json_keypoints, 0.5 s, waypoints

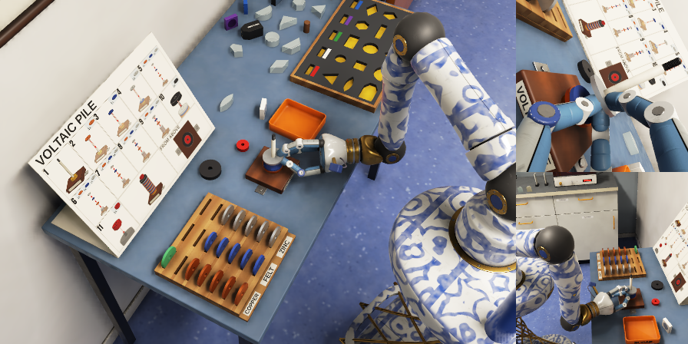R 528 109 54, 67 74 -7, 67 -55 50, 1, tips 0 -8 145, 10 6 146, -6 1 145. Base. Camera -32 725 1171, 42 -40 -82, -69 -72 0
{"arm": {"points": [447.7, 20.3, 62.5, 520.7, 115.1, 48.8, 534.7, 103.5, 59.1], "thumb": [0.0, -7.9, 145.1], "index": [10.1, 5.6, 146.2], "middle": [-5.7, 1.5, 145.2]}, "base": [0.0, 0.0, 0.000]}

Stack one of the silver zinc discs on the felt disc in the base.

{"arm": {"points": [447.0, 19.9, 60.0, 520.6, 114.2, 46.1, 533.9, 103.1, 56.0], "thumb": [0.0, -4.4, 143.5], "index": [4.6, 2.6, 143.7], "middle": [-0.7, -0.6, 142.7]}}
